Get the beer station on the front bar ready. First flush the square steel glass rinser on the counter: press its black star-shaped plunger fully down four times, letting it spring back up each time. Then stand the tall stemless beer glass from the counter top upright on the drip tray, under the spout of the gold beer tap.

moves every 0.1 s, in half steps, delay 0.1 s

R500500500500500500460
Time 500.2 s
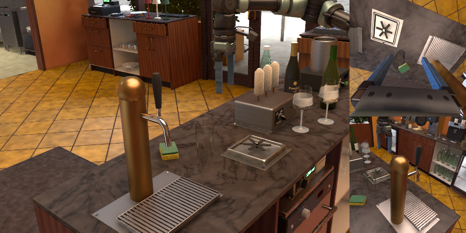C522 R536590530500600500450500413080e608536550

R505508503500500500460
R512522511500502500460
R524544521500504500472
R537566531500506500500
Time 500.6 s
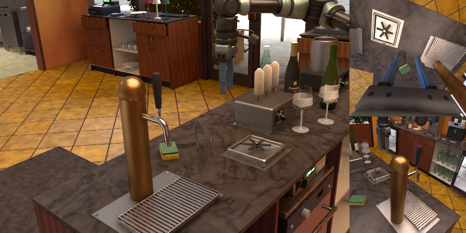C522 R538596533500600500449500414030e611539552

R547580537500510500500e557538520
R550586540500510500500e559538517
R549586541500510500500e557542513
R548586540500510500500e555542509
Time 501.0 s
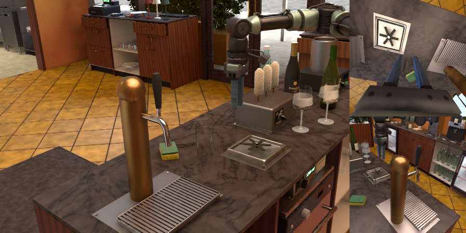C522 R548612540500600500444500417029e620546555

R548586540500510500500
R549586541500512500500
R549586541500512500500
R549584539500510500500e544532496
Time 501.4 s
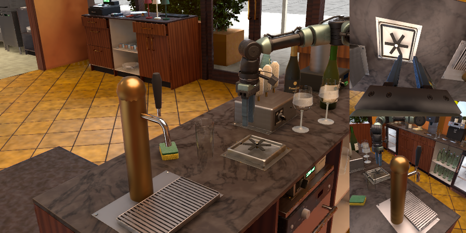C522 R559631549500600500437500423029e632556556

R539566532500508500500e532522496
R526544523500506500500
R514526512500504500500
hold
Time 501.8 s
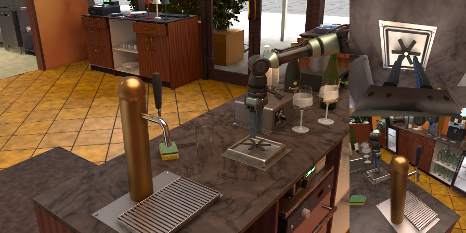C522 R566644555500600499432499426029e639562555

hold
hold
hold
R502518501
R503534502
